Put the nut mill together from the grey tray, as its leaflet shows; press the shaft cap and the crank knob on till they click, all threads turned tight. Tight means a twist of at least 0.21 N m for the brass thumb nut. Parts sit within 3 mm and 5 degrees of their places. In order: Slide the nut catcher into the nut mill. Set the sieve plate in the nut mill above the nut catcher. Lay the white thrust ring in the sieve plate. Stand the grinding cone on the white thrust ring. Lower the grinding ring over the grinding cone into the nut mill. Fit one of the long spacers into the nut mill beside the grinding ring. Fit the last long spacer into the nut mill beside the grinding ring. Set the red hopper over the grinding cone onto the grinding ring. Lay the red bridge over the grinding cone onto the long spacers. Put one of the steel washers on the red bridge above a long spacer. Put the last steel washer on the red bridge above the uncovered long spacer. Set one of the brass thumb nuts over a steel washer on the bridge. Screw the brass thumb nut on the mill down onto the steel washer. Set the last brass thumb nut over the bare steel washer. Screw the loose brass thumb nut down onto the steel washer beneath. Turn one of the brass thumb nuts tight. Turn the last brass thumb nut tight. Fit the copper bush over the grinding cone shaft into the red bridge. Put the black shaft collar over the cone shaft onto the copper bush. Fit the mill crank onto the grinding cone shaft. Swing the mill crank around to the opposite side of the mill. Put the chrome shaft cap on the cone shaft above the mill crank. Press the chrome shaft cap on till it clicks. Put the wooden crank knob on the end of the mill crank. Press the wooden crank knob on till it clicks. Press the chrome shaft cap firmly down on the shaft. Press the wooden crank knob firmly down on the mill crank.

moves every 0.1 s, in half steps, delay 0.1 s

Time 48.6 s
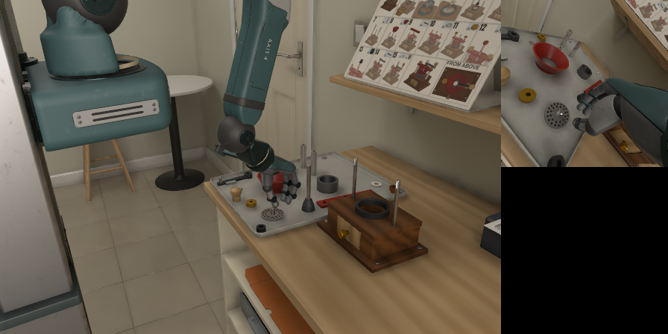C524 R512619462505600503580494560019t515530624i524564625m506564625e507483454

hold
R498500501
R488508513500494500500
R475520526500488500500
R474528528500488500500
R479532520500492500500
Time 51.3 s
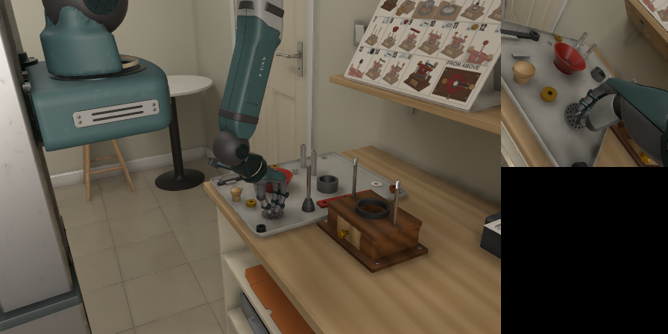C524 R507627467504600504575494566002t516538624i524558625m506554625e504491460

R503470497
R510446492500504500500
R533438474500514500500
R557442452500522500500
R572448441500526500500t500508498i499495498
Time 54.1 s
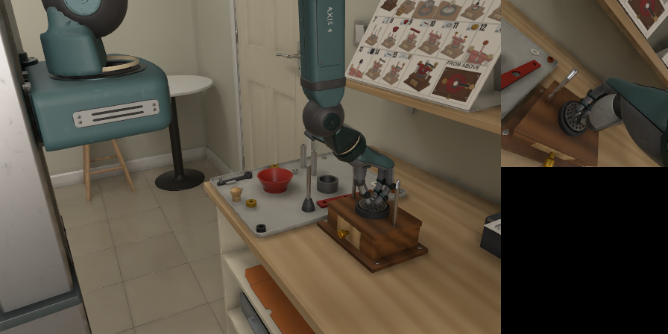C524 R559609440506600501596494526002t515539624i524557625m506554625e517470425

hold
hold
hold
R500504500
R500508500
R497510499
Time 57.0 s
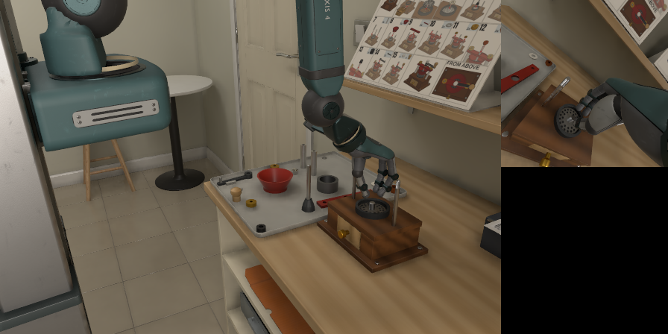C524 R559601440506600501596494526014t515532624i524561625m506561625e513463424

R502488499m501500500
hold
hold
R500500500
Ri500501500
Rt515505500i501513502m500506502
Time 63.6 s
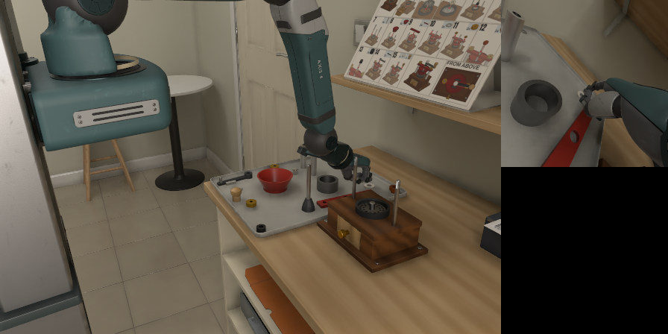C524 R564626490515598510583482554000t533578594i529610621m506540564e511494451

R500456500
R500470500
R500486500
hold
R500500500
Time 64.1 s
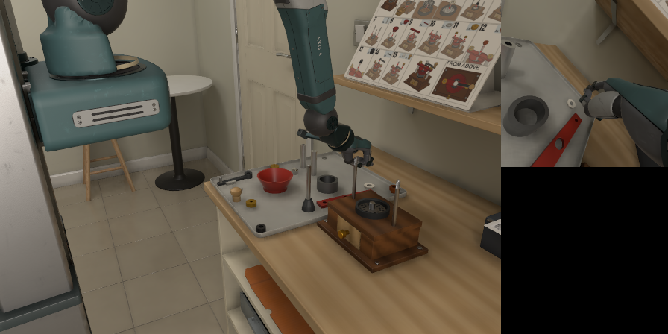C524 R564617490515598510583482554000t533578594i529610621m506540564e511487450

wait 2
Rt500493509i498499501
Rt497473524i493498502m500501503
Rt490436532i491497502m500502507
Rt487426522i492496502m501501507
Rt486441507i492497501m500501506
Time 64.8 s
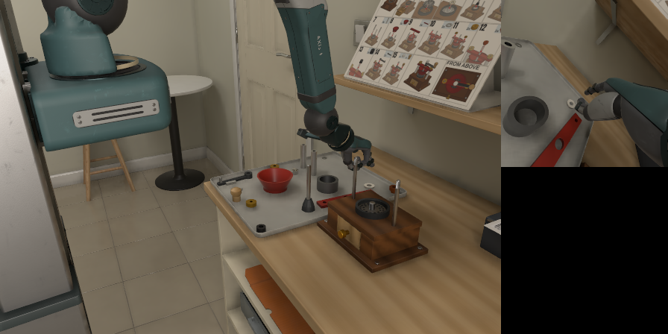C524 R564617490515598510583482554035t525525627i520608623m506542570e511487450

Rt490463496m500502504
Ri497499500
hold
R503502501498500501500t499506500i500495501
R517512513494500508500t500514501i500487502
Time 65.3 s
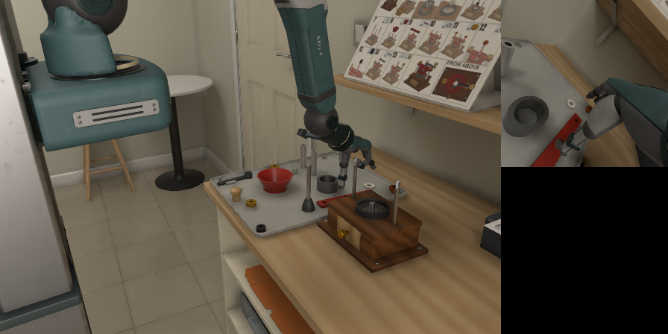C524 R564617490515598510583483554070t515489623i515604624m506543574e511487450

R535524528491500516500t500514499i500487501
R551530535490500514500t500512494
R558530533493500509500t500511487
R551522524496500506500t500511484i500495489
R535514515t501511488i500491484
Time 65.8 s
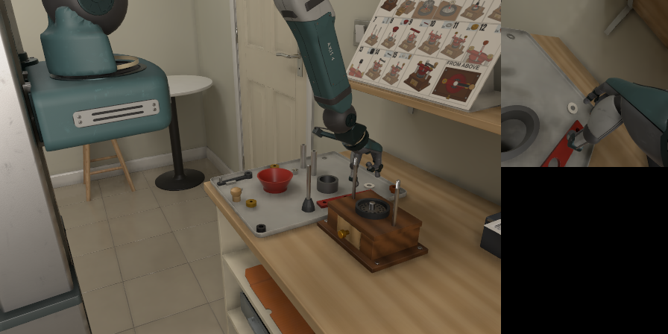C524 R575624497504600503584495555040t516511616i515589626m506544574e512499451

R517506507t500505493i501490483
Rt500503498i501492491
R502500499t500502499i500497496
Ri500497499
Ri500498499
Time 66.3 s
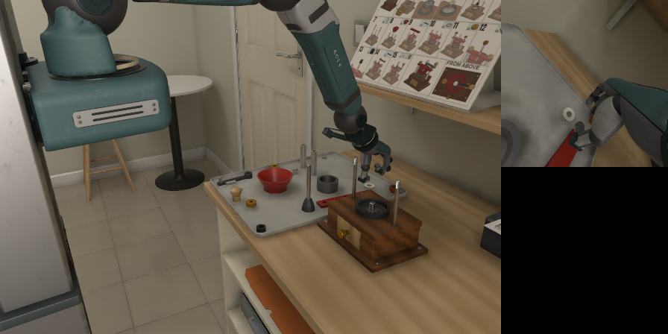C524 R578625498504600502584495555024t516520606i516575607m506544574e512501451

Ri500499500
Rt500501500i500498500m500500499
Rt500499500i500500501m500500501
Rt500499500m500500501
Ri500501500
R498502501
R493514509m500500499
R489526517500498500500
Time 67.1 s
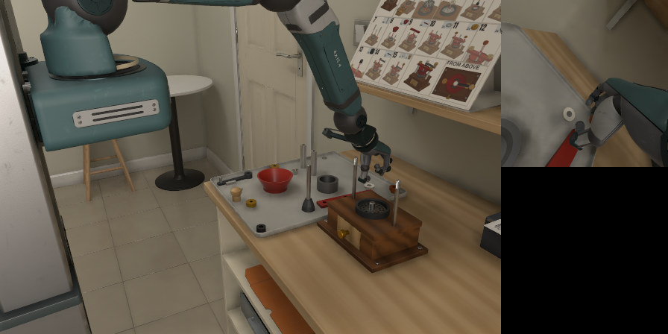C524 R577627499504600503584495555024t516520606i516574608m506544574e512502451

R490532514500496500500
R493530509
R497524503
R499516503
R500508500
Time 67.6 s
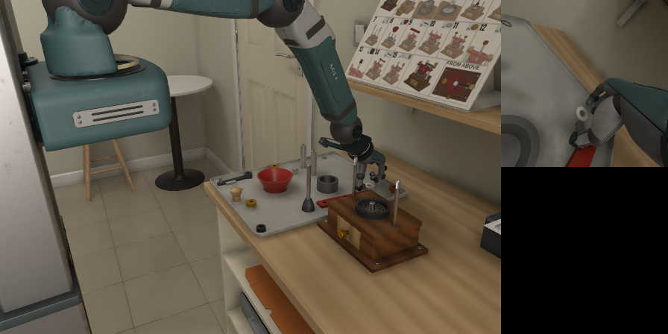C524 R576633501504600503583495556024t516519606i516574608m506544574e511509452

hold
Rt501504500i501495500
hold
Ri500495500
Ri500495500
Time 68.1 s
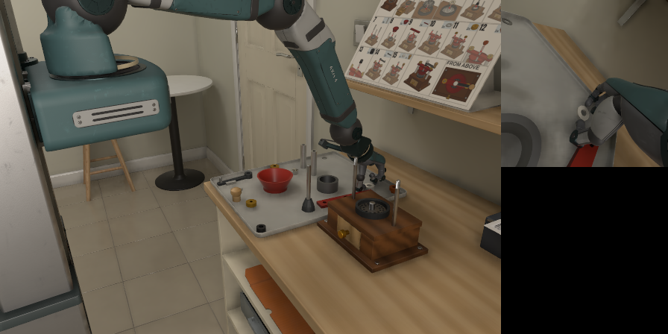C524 R576633501504600503583495556018t517523606i517569608m506544574e511509452

Rt500503500i500495500
Ri501495500
Rt500503500i501495500
Rt500503500i500495500
Rt500499500i500499500
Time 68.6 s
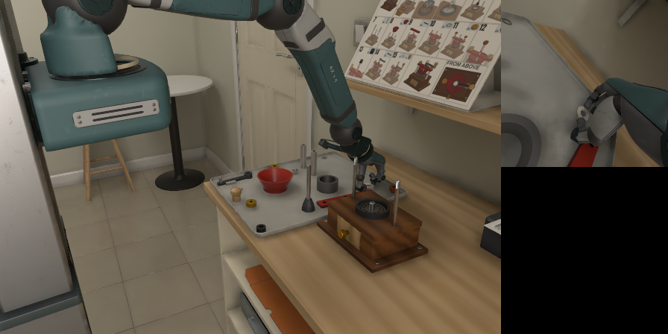C524 R576633501504600503583495556013t517526607i518564608m506543574e511509452

R500502500t500502499i500498498m500500498
Rt500503499i500497498m500500497
Rt501504499i501496499m500500497
Ri501496499m500500497
Rm500500497
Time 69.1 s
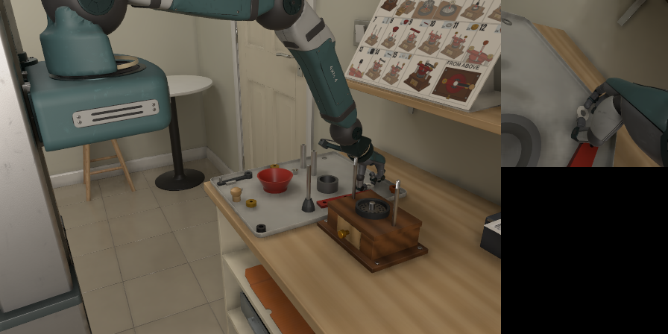C524 R576633501504600503583495556012t517527607i518564608m506543570e511509452

Rm500500497
R500496500m500500497
R500470500
R501440496t500502498m500500497
R497426467500504500500
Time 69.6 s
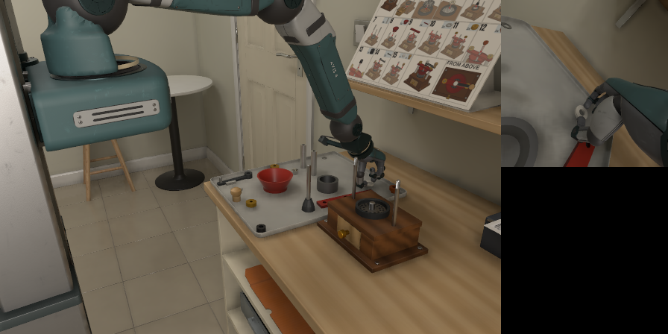C524 R576625500504600503583495556011t518528607i518564608m506544565e511503452

R495430432500510500500
R493446407500514500500
R491460397500516500500
R492468393498516501500
R493470390498518501500
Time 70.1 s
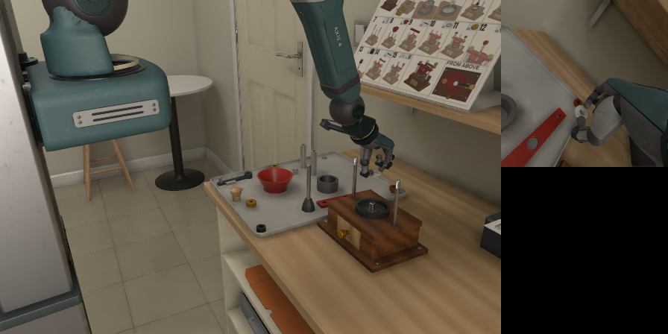C524 R574613478505600503589494546011t518528606i518564608m506544565e514483443

R492472388499518503500
R489474389499518503500
R480478390500518500500
R471486394500518500500
R460498410500514500500
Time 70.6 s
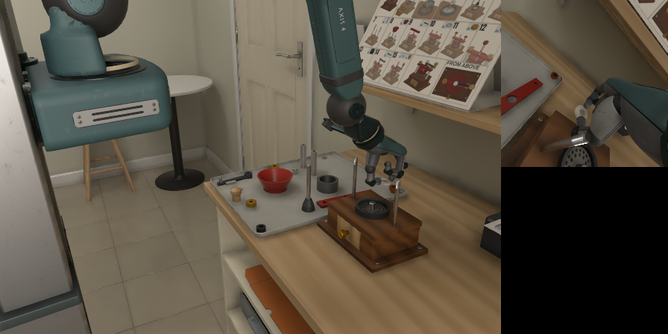C524 R569607450505600502595495531011t518528606i518564608m506544565e516472429

R453508432498510501500
R456514454498506501500
R467512473
R483508489
R494504496
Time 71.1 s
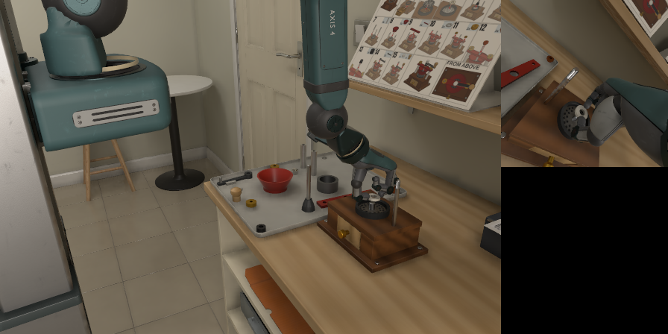C524 R560610440505600501596495526011t518528606i518564608m506544565e517471425

hold
hold
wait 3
R501504497500502500500
R503510497
R501512497
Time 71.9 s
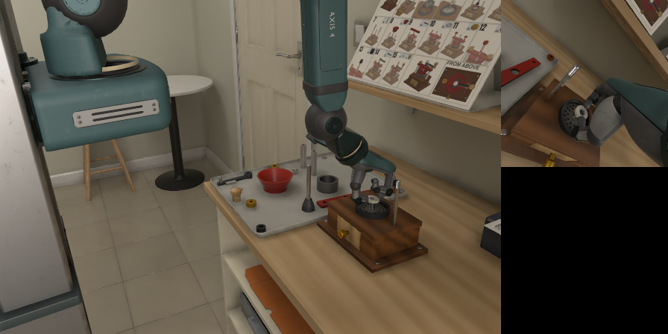C524 R560611439505600501597495525011t518528606i518564608m506544565e518472424

R500512500
hold
hold
hold
R499504498
R499506498
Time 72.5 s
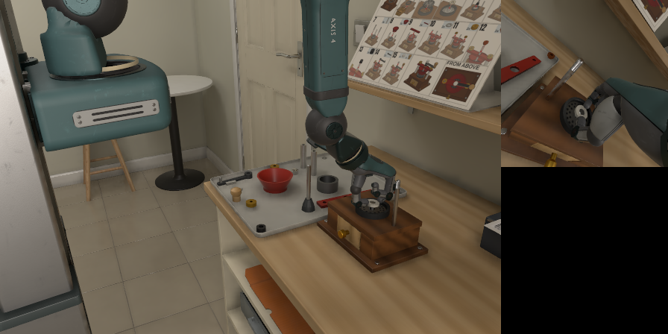C524 R560612439505600501597495525011t518528606i518564608m506544565e518474425

hold
R500502500
hold
Rt499501499m500501500
Ri500496498
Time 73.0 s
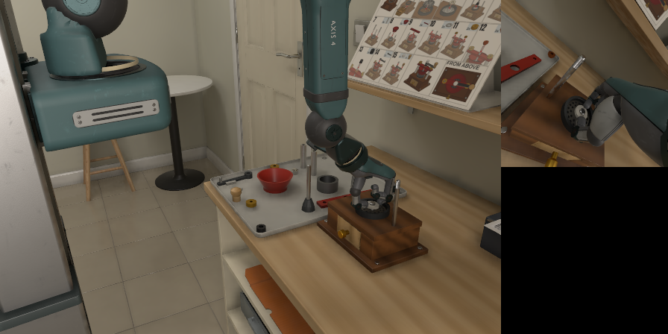C524 R560613439505600501597495525011t518528606i518564608m506544564e518475425

Rt500501500i500499500
Rt500499500i500501500m500499500
Rt500496501i500504500m500499500
Rt500494500i500506500
Rt499497500i499506500m500500504
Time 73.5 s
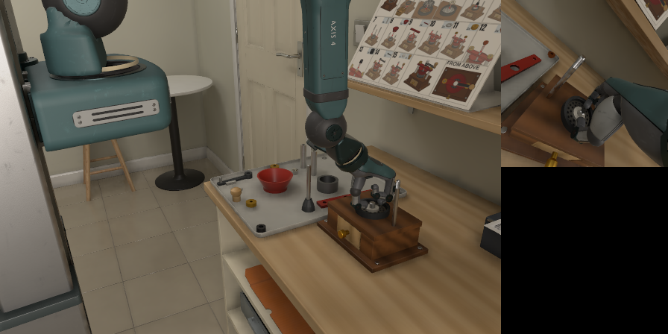C524 R560613439505600501597495525018t518523607i518569608m506543565e518475425

Rm500500506
Rm500500506
Rm500500505
Ri500499499m500500504
hold
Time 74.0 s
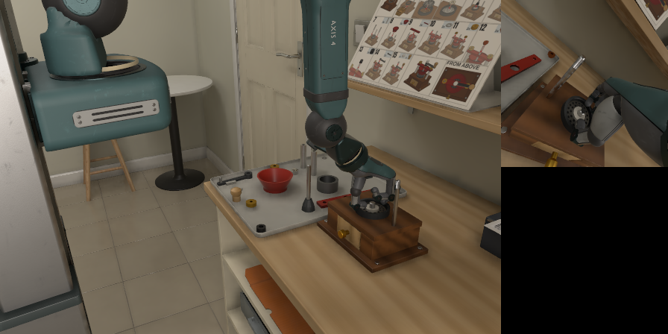C524 R560613439505600501597495525018t517523607i517571608m506543573e518475425

hold
R500474500
R500448500
R500436500
R500442500
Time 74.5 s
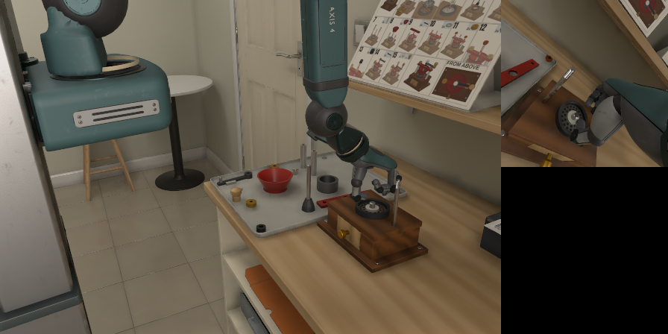C524 R560605439505600501597495525018t517523607i517570607m506543574e515467424

R500454500
R500470500
R500484500
hold
hold
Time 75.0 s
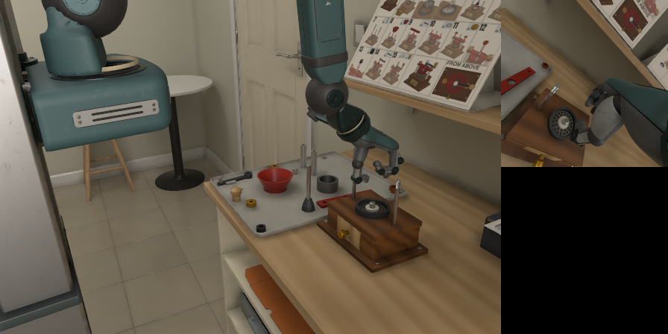C524 R560598439505600501597495525018t517523607i517570607m506543574e512460423

hold
Rt500499501i500501502m500500501
Rt501494508i500508511m499501512
Rt502482516i502522517m499510532
Rt500473516i502530514m499538547
Rt500472508i505525505m501559537
Rt498481501i504510500m501552518
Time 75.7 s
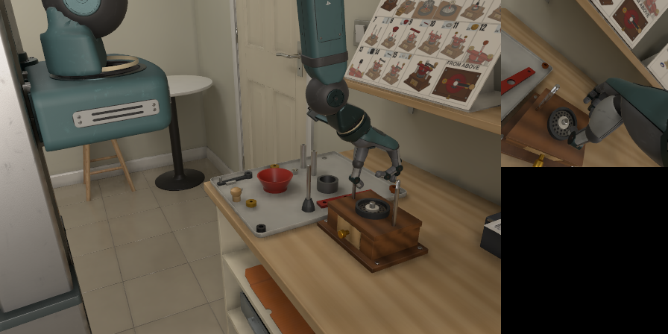C524 R560598439505600501597495525065t518501624i518599626m505564617e512460423

Rt498491498i505504499m501530502
Rm501511499
hold
hold
hold
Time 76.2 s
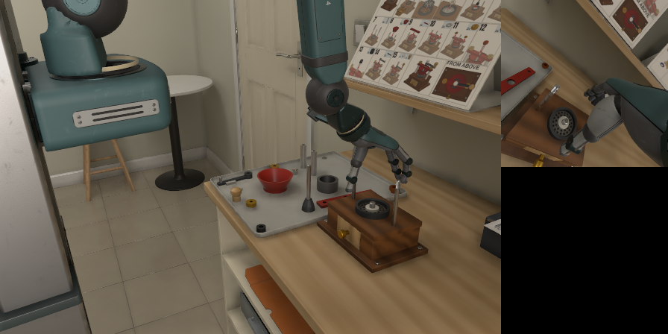C524 R560598439505600501597495525096t516488623i524606624m507606625e512460423

hold
hold
R475490496
R449480495500498500500t500511502i500495501m500493500
R429476514500492500500t500518501i500488501m500487500
R425482539500486500500t500517501i500486500m500487500
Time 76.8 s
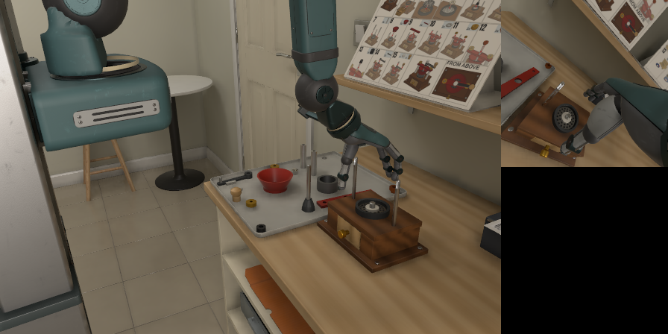C524 R551594439505600501596495527088t516497624i524600625m507600625e509456424

R434490566500480500500t500513500i500488500m500487500
R444496581500476500500t500514500i500488500m500487500
R451500589500474500500t500514500i500487500m500488500
R455504596500474500500t500513500i503489500m500488500
R461506599500474500500t500510500i501488500m505490501
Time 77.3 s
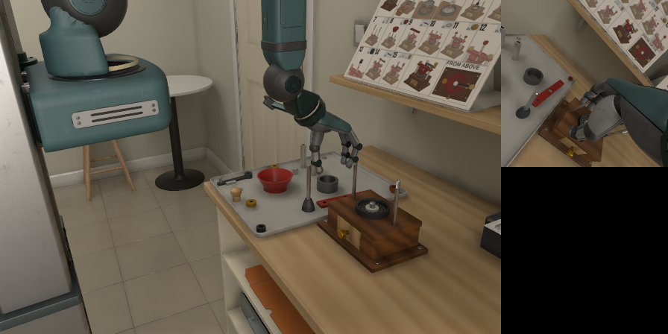C524 R537593457506600503589494545045t515519624i524579625m505579625e503454436

R465504582500478500500t500509500i500488500m501489500
R476500551500486500500t500509500i500488500m500488500
R483500529501492502500t500500499i500499500m500499500
R490500519501496502500t500505499i500497499m500497499
R495500510500498500500t500499500i500499500m500499500
